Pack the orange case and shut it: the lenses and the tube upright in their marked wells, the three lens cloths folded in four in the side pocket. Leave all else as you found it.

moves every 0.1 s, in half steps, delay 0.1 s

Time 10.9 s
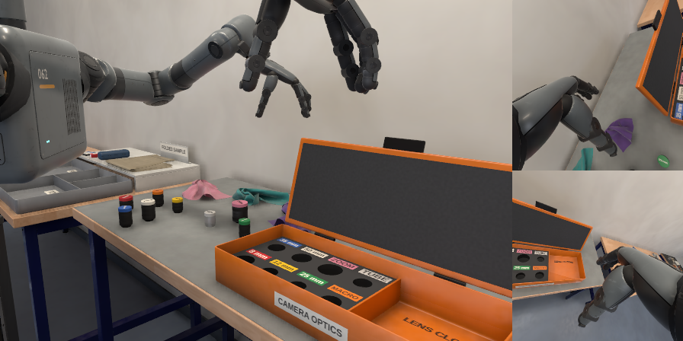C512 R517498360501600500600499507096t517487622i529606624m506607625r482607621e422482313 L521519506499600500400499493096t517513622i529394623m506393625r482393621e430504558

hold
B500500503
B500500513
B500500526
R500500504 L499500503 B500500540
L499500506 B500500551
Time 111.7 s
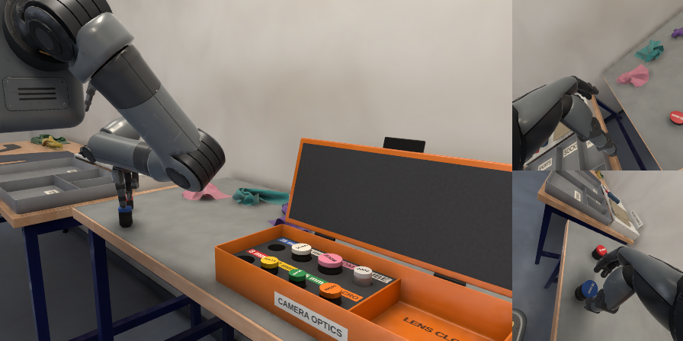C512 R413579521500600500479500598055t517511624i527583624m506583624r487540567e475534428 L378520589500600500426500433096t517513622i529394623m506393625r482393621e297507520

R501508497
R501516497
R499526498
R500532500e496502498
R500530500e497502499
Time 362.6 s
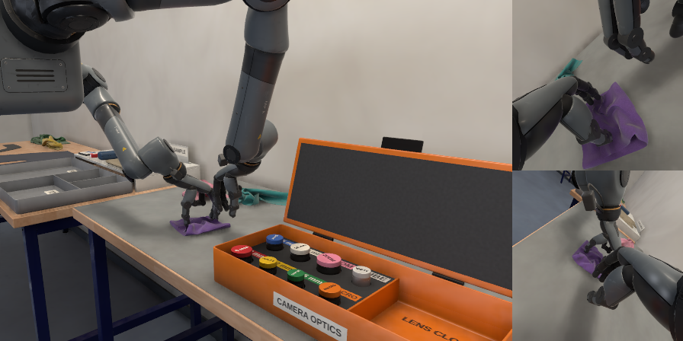C512 R486577492498600503444496583029t517524624i526570625m506570625r487541567e507459420 L464594520501600501421501439068t517495623i527411625m506411625r487460567e380502552

hold
hold
L498502501
hold
L500502500
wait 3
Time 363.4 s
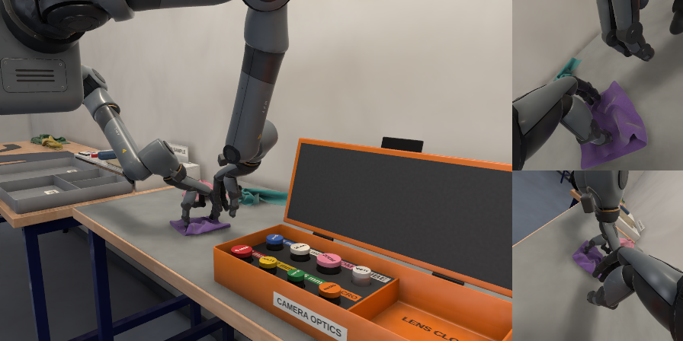C512 R486577492498600503444496583029t517524624i526570625m506570625r487541567e507459420 L464594520501600501421501439068t517495623i527411625m506411625r487460567e380502552

L500502500
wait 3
L500502500
hold
L499502498
hold
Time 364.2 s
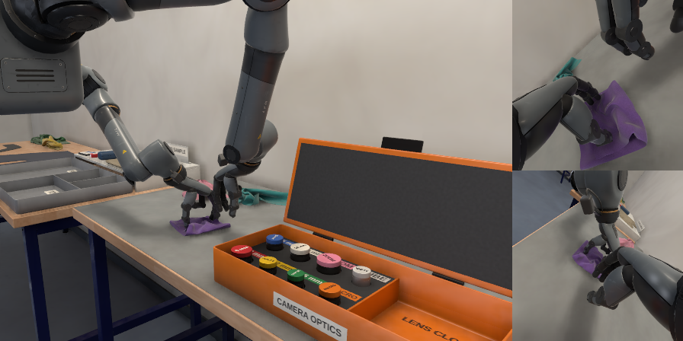C512 R486577492498600503444496583029t517524624i526570625m506570625r487541567e507459420 L464595520501600501421501439068t517495623i527411625m506411625r487460567e380503552

hold
hold
L500502500
hold
L500502500
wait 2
L497502502
L496502505
L494502509
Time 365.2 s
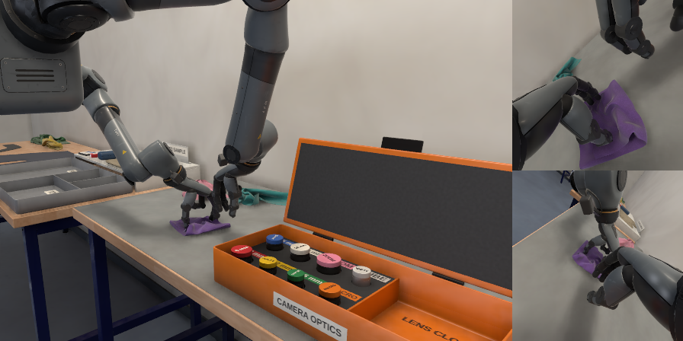C512 R486577492498600503444496583029t517524624i526570625m506570625r487541567e507459420 L464595520501600500421501439068t517495623i527411625m506411625r487460567e380503552

L491502513
L488502515
L486502519
L484502520
L484502520
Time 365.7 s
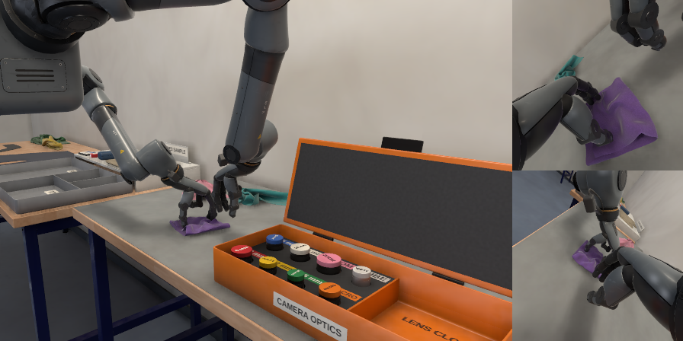C512 R486577492498600503444496583029t517524624i526570625m506570625r487541567e507459420 L461595524501600500421501439068t517496623i527411625m506411625r487460567e377501554

L486502519e490490506
L487502518t499500500
L487504518
L490504514t498500501
L490502511
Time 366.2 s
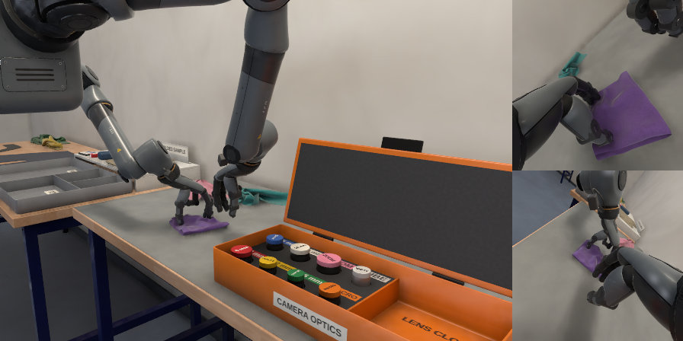C512 R486577492498600503444496583029t517524624i526570625m506570625r487541567e507459420 L458595528501600500421501439068t518496623i527411625m506411625r487460567e374500555

L492504510
Lt498501500m500501500
Lt499495500i500503500m500503500r500500499
Lt500488499i500507500m500507499r500500497
Lt500483499i499508500m500508499
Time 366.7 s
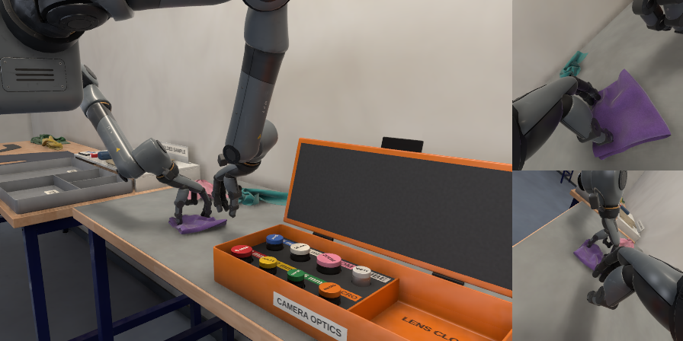C512 R486577492498600503444496583029t517524624i526570625m506570625r487541567e507459420 L457595529501600500421501438064t517495624i527414625m506414624r487460566e373499556

Li500507500m500507499r500500497
Lt500489499i500506500m500506500r500500497
R501500502 Lt500494499i500505499m500505500r500500497
L502504503i500504500r500500497
R501500502 Lt500498500m500502500r500500497
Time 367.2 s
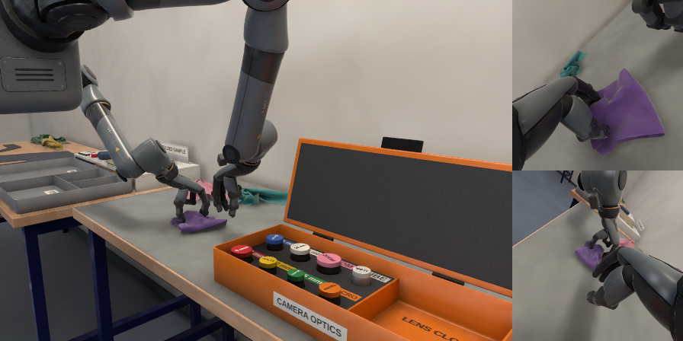C512 R486577492498600503444496583029t517524624i526570625m506570625r487541567e507459420 L457595529501600500421501439044t517484623i526424624m506424624r487460561e373499556

Lr500499499
Lt500498500i500501500m500501501
Lt500499500r500499502
R499500503 L501496502r500500503
R496500505 L499488503i500501500r500500503
R494500509500502500500 L499476503m500501500r500500503
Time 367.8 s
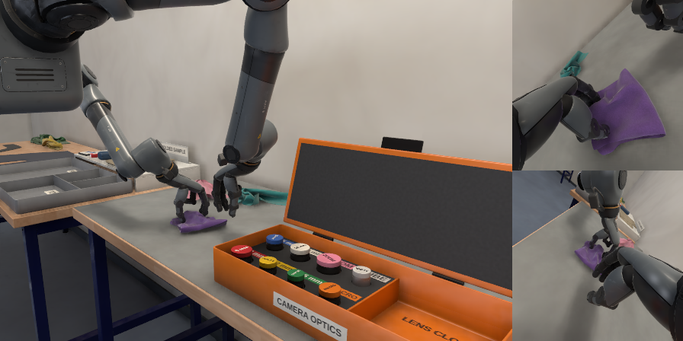C512 R485577493498600503444496583029t517524624i526570625m506570625r487541567e507459420 L457594529501600500421501439042t517484623i526425625m506425625r487459562e372498556

R489500512500504500500 L499466503
R484500515500504500500 L494460509502506499500t500504500i501494500m500494500r500501504e489466516
R480504517500504500500 L486458516502512499500t500509500i501489500m500488500
R477508524500504500500 L478466528502520496500t500512500i501487500m500486500
R477510527500504500500 L472476537501526494500
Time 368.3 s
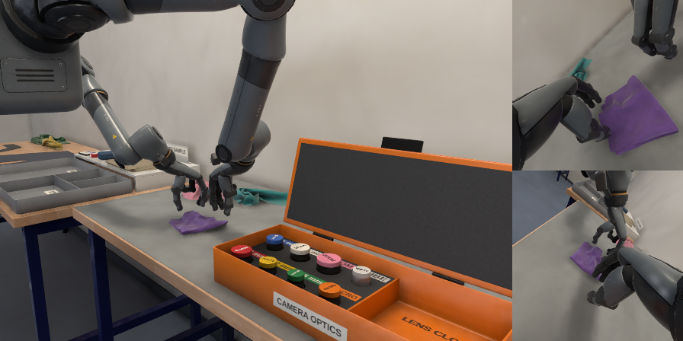C512 R481578497498600503447496585029t517524624i526570625m506570625r487541567e507463420 L454585533503600502416503445059t517491623i527415625m506415625r487460567e367490560

R478512528500504500500 L467482540501530494500
R477512527 L465484542503532493500
R476512525500502500500 L465486542503530493500
R477512527499504498500 L466484543501530494500e446466501
R477514527 L467484540501530494500e447468499
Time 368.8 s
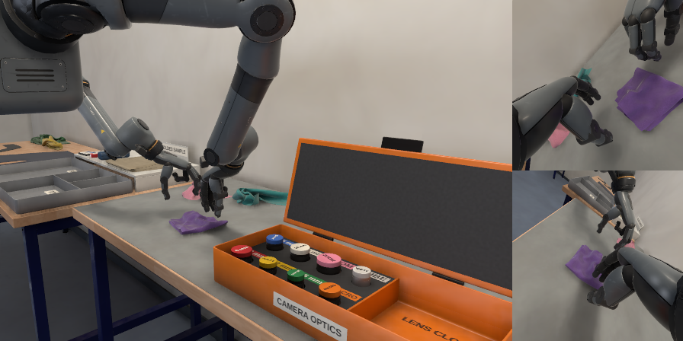C512 R475581505498600502450497586029t517524624i526570625m506570625r487541567e507472423 L445580544509600502405509471068t517496623i527411625m506411625r487460567e351481562

R477514527502502499500 L468484542501530494500
R479512523 L469488537501528494500
R483508518500502500500 L474490531502522496500
R487506513500502500500 L482492524501516497500
R492504510 L487492518501512497500
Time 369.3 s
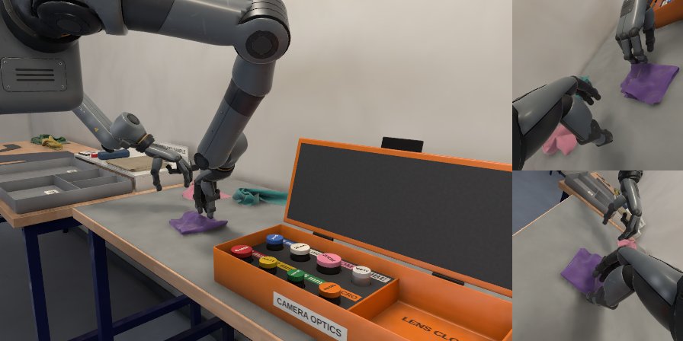C512 R470584510499600502451498587029t517524624i526570625m506570625r487541567e506479425 L438577553514599501401514493068t517496623i527411625m506411625r487460567e338479560

R496504505
L498500501500502500500
hold
hold
R500502500
R500506500 L500498500
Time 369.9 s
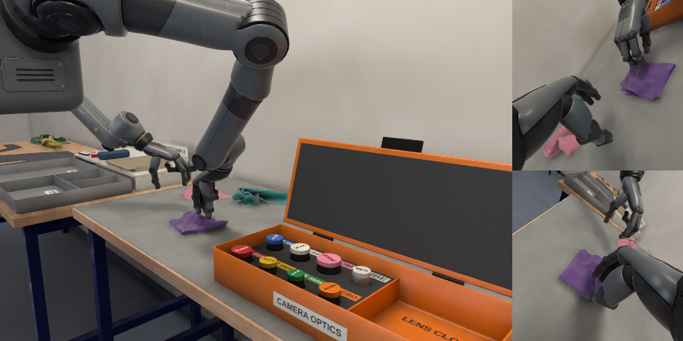C512 R469584511499600502451497587029t517524624i526570625m506570625r487541567e505480425 L437576554514599501401514496068t517496623i527411625m506411625r487460567e337479559

R500510500503500501500
R500514500
R500518500501500502500
R499520503503500501500
R498524501503500501500
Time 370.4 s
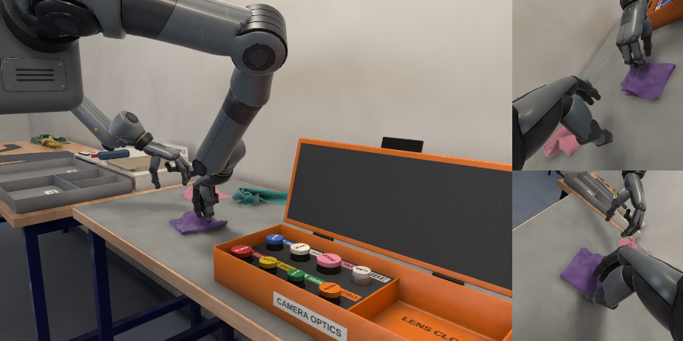C512 R470588511498600504451496587029t517524624i526570625m506570625r487541567e504485425 L437576554514599501401514496068t517496623i527411625m506411625r487460567e337479559

R500522500
R500520500
R500516500
R500512500
R500508500
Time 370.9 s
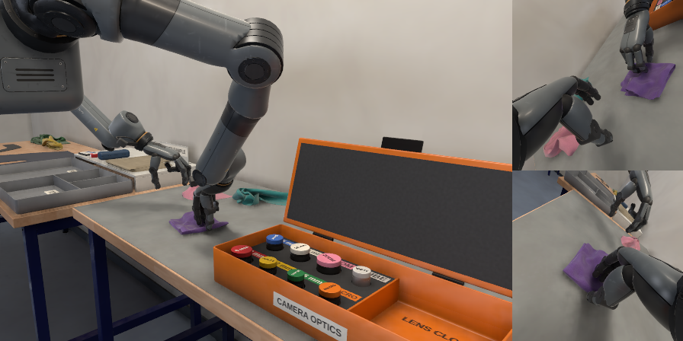C512 R469593512498600505451495587029t517524624i526570625m506570625r487541567e503489425 L437576554514599501401514496068t517496623i527411625m506411625r487460567e337479559

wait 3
R500500500
hold
hold
R498500501t500504500i500496500m500497500
R498500504t500506500i499494500m500495500
R496500505t500506500m500495500
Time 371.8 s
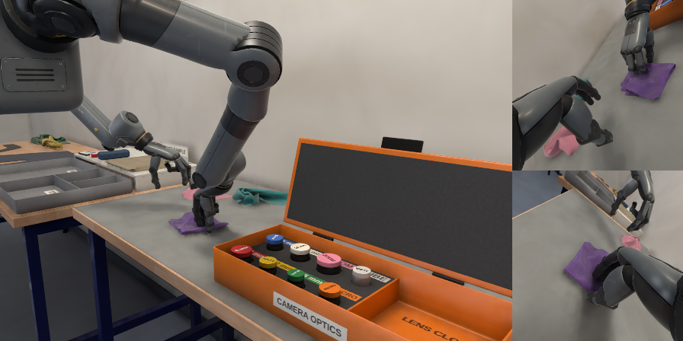C512 R469594512498600505451495587026t517525624i525568625m506569625r487541567e503490425 L437576554514599501401514496068t517496623i527411625m506411625r487460567e337479559

R496500505t500505500i499494500m500495500
R496500505t500505500i499494500m500495500
R497500507t500505500i499494500m500495500
R497500507t500505500i499493500m500495500
R498500504t500506500i499493500m500494500
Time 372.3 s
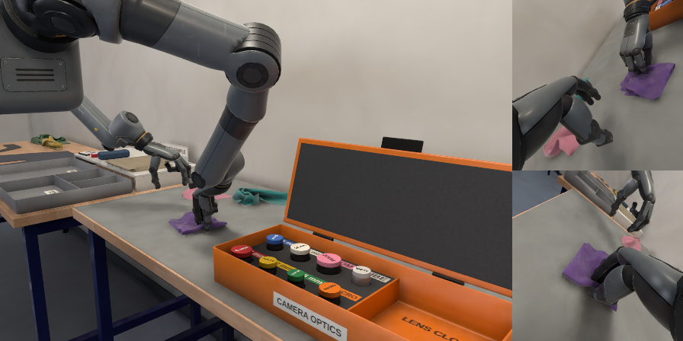C512 R468594514498600505451495587010t517533624i525559625m506561625r487541567e502490427 L437576554514599501401514496068t517496623i527411625m506411625r487460567e337479559

R498500504t500506499i499492499m500494499
R498500504t500506499i499490498m500494499
Rt501503499i500495498m500494499
Rm500494499
Rm500494500
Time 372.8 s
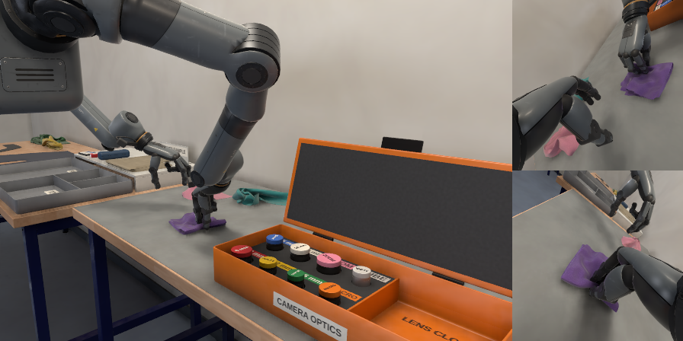C512 R468594514498600505451495587007t515532625i524555626m506555625r487541567e502490427 L437576554514599501401514496068t517496623i527411625m506411625r487460567e337479559

R500502500m500494499
Rt501506499m500497499
Rt501512497i499494498m500496497r500500499
Rt502518495i499491497m500493496r500500497
R500500500t503523493i499488496m500490495
Rt504522493r500500497
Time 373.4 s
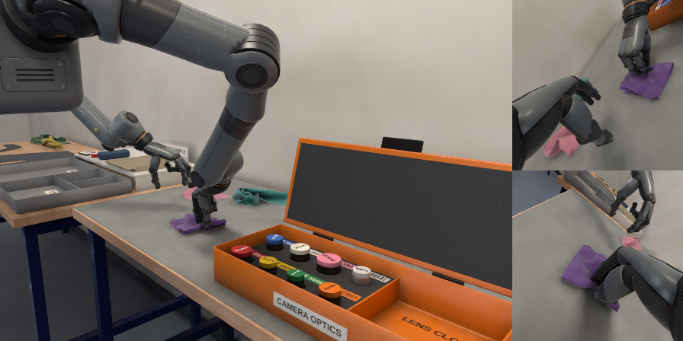C512 R468594514498600505451495587001t514535624i524554625m506552625r487541565e502490427 L437576554514599501401514496068t517496623i527411625m506411625r487460567e337479559

Rr500500497
Rt505520493r500500497
Ri499489496r500500497
Rr500500497
hold
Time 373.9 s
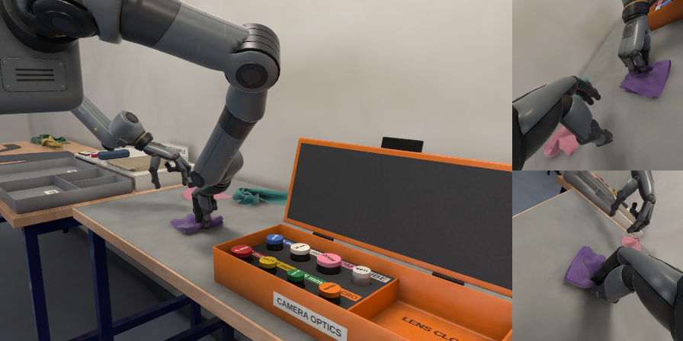C512 R468594514498600505451495587000t513536624i524553625m506551625r487541560e502490427 L437576554514599501401514496068t517496623i527411625m506411625r487460567e337479559

R500498500r500501497
R500496500
R500492500m500491495r500501498
R498488501r500501499
R498484501r500501499
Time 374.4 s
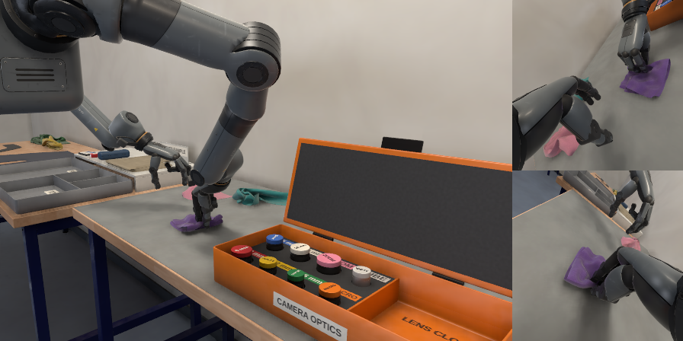C512 R468592515498600505451495587000t513536624i524553625m506551625r487542557e503489427 L437576554514599501401514496068t517496623i527411625m506411625r487460567e337479559

R499482503
R499480503
R498480501
R498482501
R498484501
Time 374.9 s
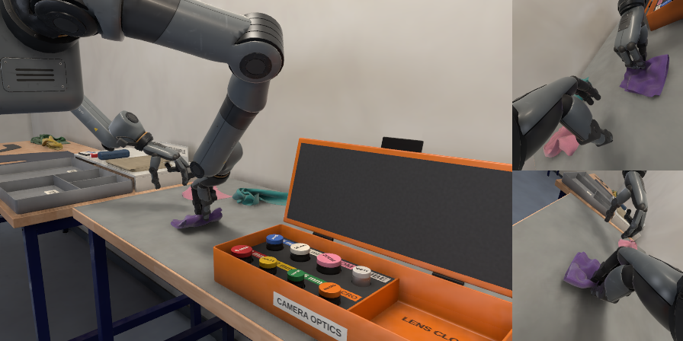C512 R467587515498600505451495587000t513536624i524553625m506551625r486543556e504485427 L437576554514599501401514496068t517496623i527411625m506411625r487460567e337479559

R499486503
R501490502
hold
hold
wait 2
R498498501e499518484
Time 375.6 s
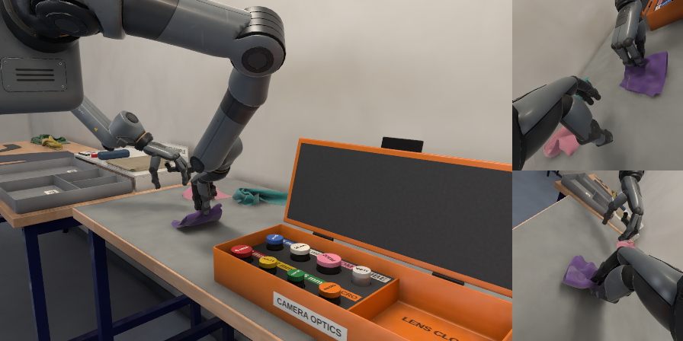C512 R467585515498600505451495587000t513536624i524553625m506551625r486543556e504483427 L437576554514599501401514496068t517496623i527411625m506411625r487460567e337479559

Re497532473
Re496540467
Re492546465
R500500500e487552461
Re481558462
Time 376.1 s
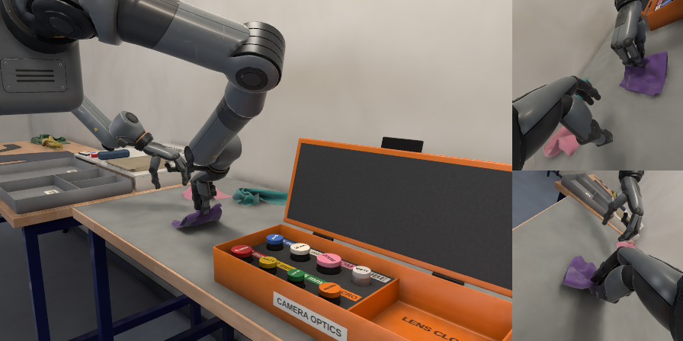C512 R467585516498600504451495587000t513536624i524553625m506551625r486543556e502494419 L437576554514599501401514496068t517496623i527411625m506411625r487460567e337479559

R498500501e475562461
Re470564465
Re464566466
R498500501e456568469
Re449568473
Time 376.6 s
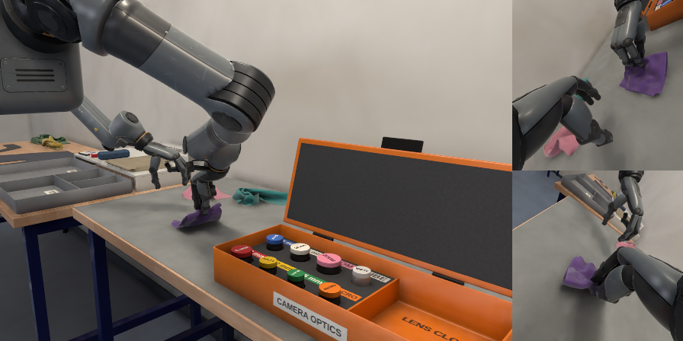C512 R467585515498600504451495587000t513536624i524553625m506551625r486543556e494512410 L437576554514599501401514496068t517496623i527411625m506411625r487460567e337479559

Re443568477
Re437566483
Re431564489
R499498503e424562496
R499498503502502499500e418556502
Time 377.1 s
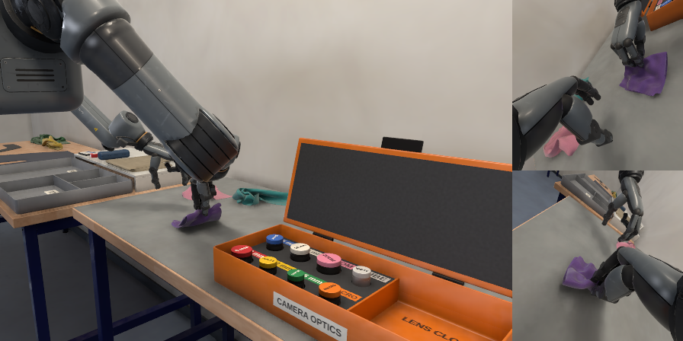C512 R467585515497600504451495587000t513536624i524553625m506551625r486543556e480526406 L437576554514599501401514496068t517496623i527411625m506411625r487460567e337479559

Re414552510 L500500500
Re409546518
R501498502e409538528
R500494500e426526526
R499484498e472510511
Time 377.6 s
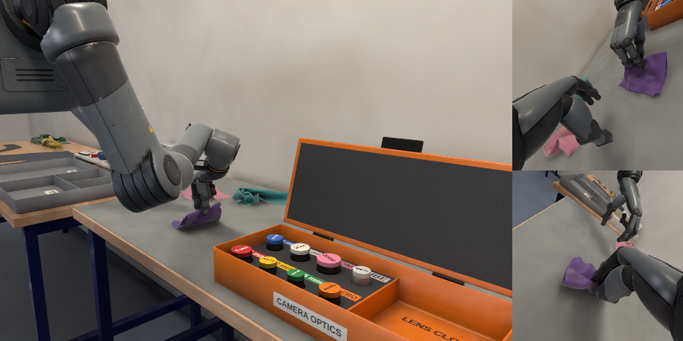C512 R467585516497600505452494587000t513536624i524553625m506551625r486543556e457539409 L437576554514599501401514496068t517496623i527411625m506411625r487460567e337479559

R497470499
R497454499500502500500
R498438497500504500500
R497424492500506500500
R501418483500508500500
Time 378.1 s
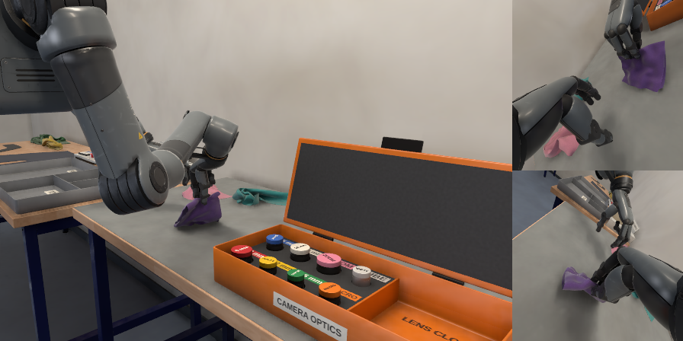C512 R467575515498600505453494588000t513536624i524553625m506551625r486543556e454540410 L438576554514599501401514496068t517496623i527411625m506411625r487460567e337479559

R512424466501514502500
R521432448504518502500
R528446437504522502500e479504452
R532452432504524502500e471504452
R535454428504524502500e459504458
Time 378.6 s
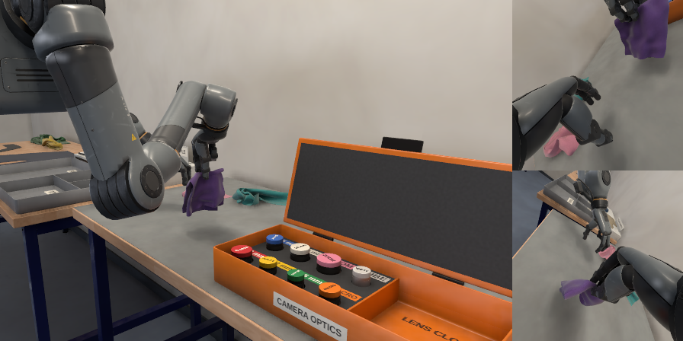C512 R471555503498600508468491594000t513536624i524553625m506551625r486543556e450541400 L437576554514599501401514496068t517496623i527411625m506411625r487460567e337479559

R535456428504524502500e458502460
R536460430506524501500e464500459
R539466427506524501500e470498457
R545472426506524501500e471496459
R546480430504522500500e471494466
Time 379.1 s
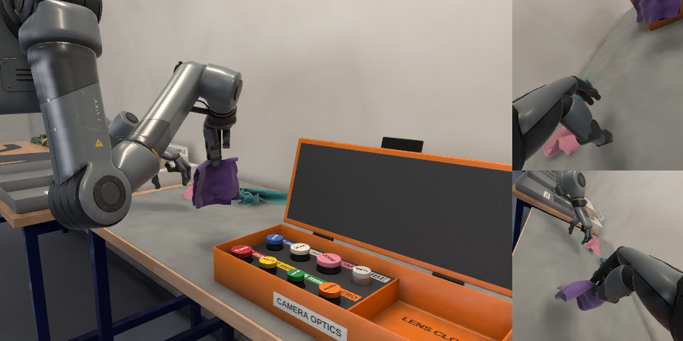C512 R480545486499599514488486598000t513536624i524553625m506551625r486543556e442541391 L437576554514599500401514496068t517496623i527411625m506411625r487460567e337479559

R542488440503518501500e468498483
R537492450502516499500e437514545
R540494451503516498500e413522608
R544498443503518498500e425512612
R549502435504520500500e464502563
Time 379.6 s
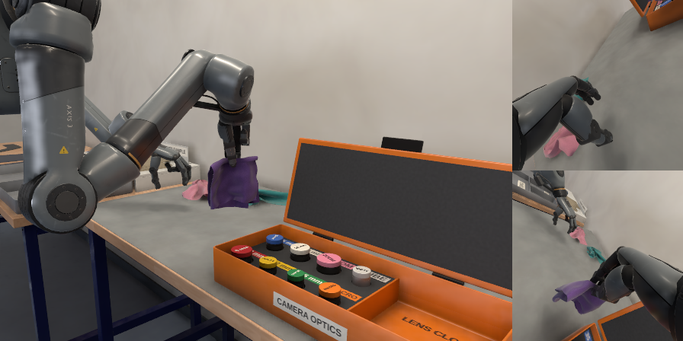C512 R492541468502598519507481598000t513536624i524553625m506551625r486543556e424543402 L437576554514599501401514496068t517496623i527411625m506411625r487460567e337479559

R555504429504520500500e499498491
R558504424503520498500e520496435
R558502424503520498500e523488407
R555500427504522500500e520480402
R553500430506522498500e514474403
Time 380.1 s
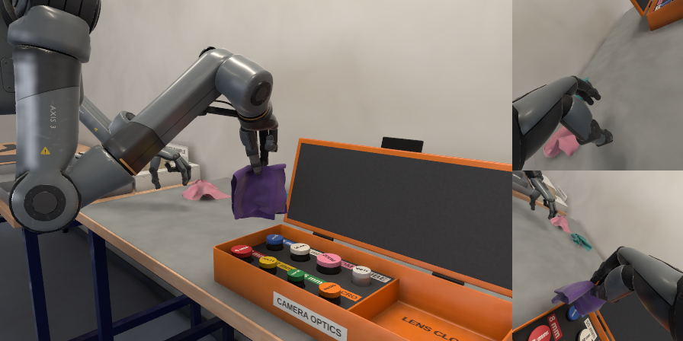C512 R506542451507598521523478595000t513536624i524553625m506551625r486543556e426542393 L437576554514599501401514496068t517496623i527411625m506411625r487460567e337479559

R553500430506522498500e509474418
R555500429506520498500e506482454
R556502428505520497500e505492485
R558504432505520497500
R559504433505520497500
